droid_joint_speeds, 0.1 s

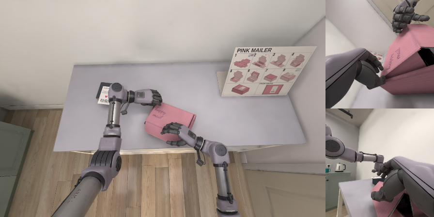R joints -20 2 115 89 -63 -52, 336 -24 921, 6 86 -50, 65 35 67, 50, tips 15 14 125, 23 79 126, 5 80 125, -14 80 122, -35 80 109. L joints 27 -3 67 68 -89 -92, 532 23 872, 8 -56 -83, 6 83 -55, 18, tips 17 -34 122, 22 -66 125, 5 -67 125, -13 -67 122, -32 -68 110. Torso joints 597. Base. Camera 217 -2 1605, 36 -1 -93, -3 -100 0

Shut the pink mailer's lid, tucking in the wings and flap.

[0.00, 0.01, 0.00, 0.01, 0.00, 0.00, 0.48, 0.000, 0.000, 0.000, 0.000, 0.000, 0.000, 0.000, 0.000, 0.000, 0.000, 0.000, 0.000, 0.000, 0.000, 0.000, -0.01, -0.01, 0.04, -0.01, -0.01, 0.03, 0.38, 0.000, 0.000, 0.000, 0.000, 0.000, 0.000, 0.000, 0.000, 0.000, 0.000, 0.000, 0.000, 0.000, 0.000, 0.000, 0.000, 0.000, 0.000, 0.00]
